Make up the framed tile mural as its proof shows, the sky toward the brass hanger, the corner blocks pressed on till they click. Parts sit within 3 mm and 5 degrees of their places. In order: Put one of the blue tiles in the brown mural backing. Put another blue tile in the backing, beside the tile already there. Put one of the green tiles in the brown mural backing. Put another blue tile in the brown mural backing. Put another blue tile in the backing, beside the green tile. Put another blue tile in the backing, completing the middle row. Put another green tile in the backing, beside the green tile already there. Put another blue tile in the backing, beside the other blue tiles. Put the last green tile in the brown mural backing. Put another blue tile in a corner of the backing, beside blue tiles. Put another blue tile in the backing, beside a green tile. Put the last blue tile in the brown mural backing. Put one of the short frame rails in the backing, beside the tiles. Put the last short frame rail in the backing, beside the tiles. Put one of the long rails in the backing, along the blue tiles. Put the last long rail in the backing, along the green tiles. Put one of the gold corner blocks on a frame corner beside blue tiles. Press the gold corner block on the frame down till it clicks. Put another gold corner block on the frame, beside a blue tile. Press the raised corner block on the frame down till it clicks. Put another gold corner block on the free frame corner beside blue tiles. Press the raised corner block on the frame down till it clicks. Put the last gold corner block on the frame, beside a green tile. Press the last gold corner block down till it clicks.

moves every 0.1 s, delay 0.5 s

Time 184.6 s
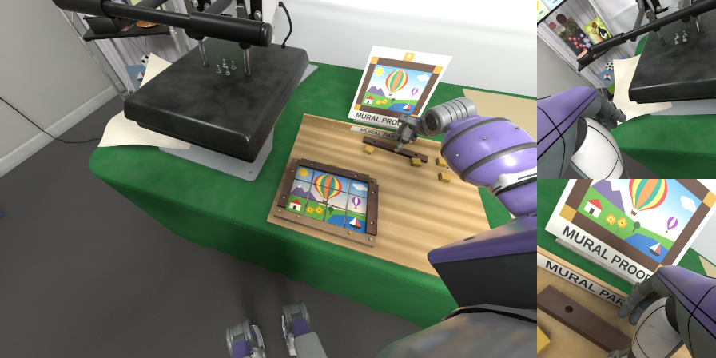C557 R612620366500600500545500589039t515519624i524574626m506574626r490540566e607567268 L423526280500600500528500404096t515512623i521394624m504394625r487393622e377524228 E484557

hold
R500500500
hold
Rt500503500i499497500m500497500
Rt500509500i499491500m500491500
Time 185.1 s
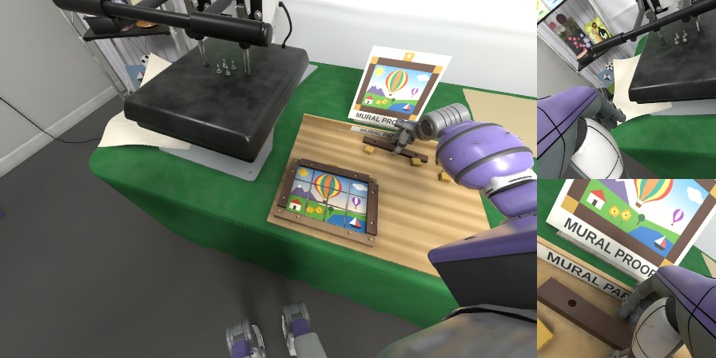C557 R612624365500600500545500589039t515519624i524574626m506574626r490540566e605568268 L423526280500600500528500404096t515512623i521394624m504394625r487393622e377524228 E484557

Rt500502500i500499500m500499500
Rt500507499i500496499m500497499r500500499
Rt500503500i500496500m500496500r500499500
Rt500504500r500499500
Rt500498500i500501500m500495500
Rt500504499i500499499m500499499r500501500
Rt501510497i500497498m500498498r500501498
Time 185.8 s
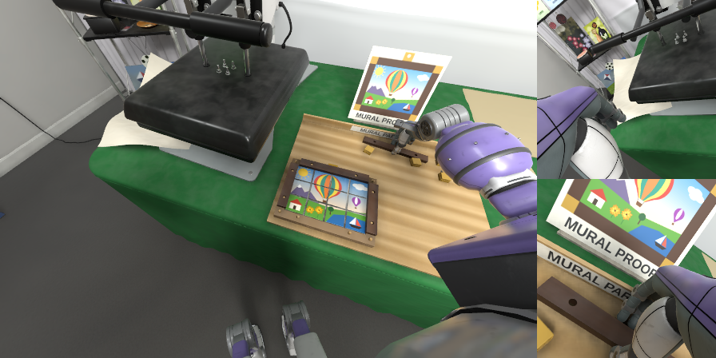C557 R612624365500600500545500589030t515524624i524569626m506570626r490540566e605568268 L423526280500600500528500404096t515512623i521394624m504394625r487393622e377524228 E484557

Rt501516496i499493499m500496498r500500497
R500499500i499494499m500495498r500500497
R500494500t501512497i499493499m500494498r500500497
R500489500t501512497r500500497
R500485500r500500497
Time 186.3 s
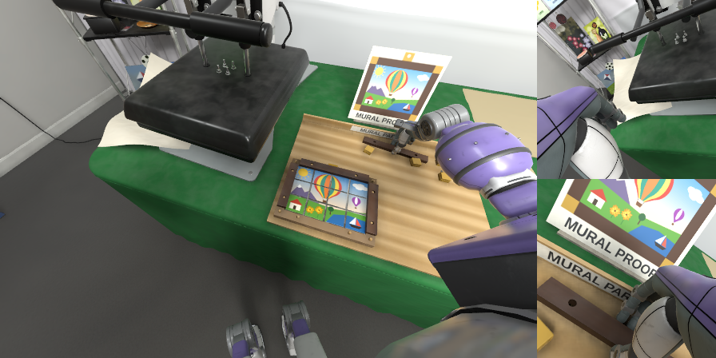C557 R612624365500600500545500590025t515526624i524566625m506566626r490540566e605568268 L423526280500600500528500404096t515512623i521394624m504394625r487393622e377524228 E484557

R500482499500499500500i499493498r500500497
R497482496500496500500
R492485492500490500500r500501497
R484490485500480500500
R476494478500470500500
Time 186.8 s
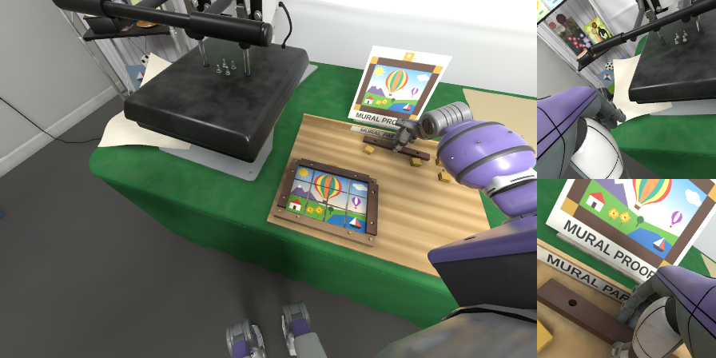C557 R612622365500600500545500590023t515529624i524566626m506566625r490540561e607567268 L423526280500600500528500404096t515512623i521394624m504394625r487393622e377524228 E484557

R468498469499460500500r500501499
R461499463499452500500
R458500460500448500500
R456500458500445501500e506492485
R456500458499444501500e501500493
